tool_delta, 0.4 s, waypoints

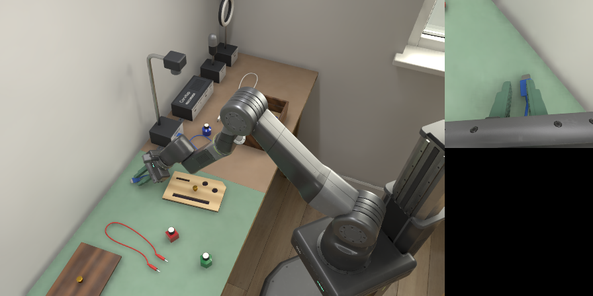R -301 1104 856, -72 69 -7, -44 -38 81, 21. Base. Camera 1133, 0 74 68, 100 0 0

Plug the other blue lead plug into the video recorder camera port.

R494515509499499502499 B500500500
